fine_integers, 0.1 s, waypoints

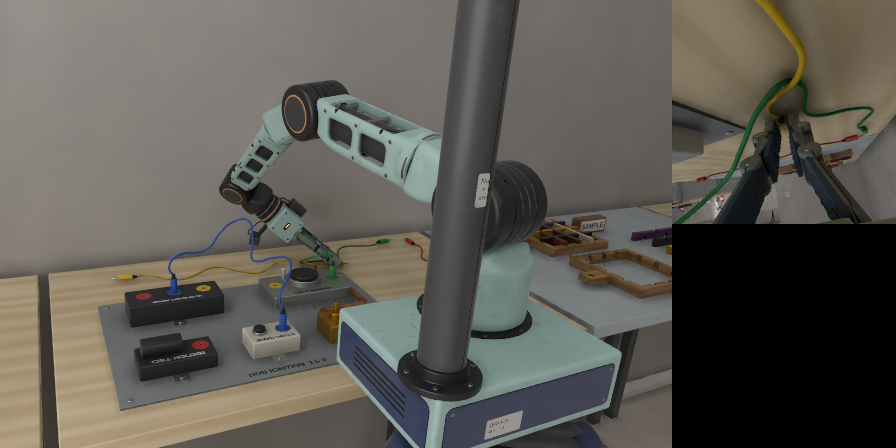R 621 -88 22, -15 -75 -64, 98 -20 1, 11. Base. Camera -506 491 524, 84 -44 -31, -44 -89 6
62069,-8821,2221,18950,15376,-8823,1113,0,0,0

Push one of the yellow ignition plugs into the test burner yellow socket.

61611,-7476,8222,20281,15655,-7470,43,5,49,5
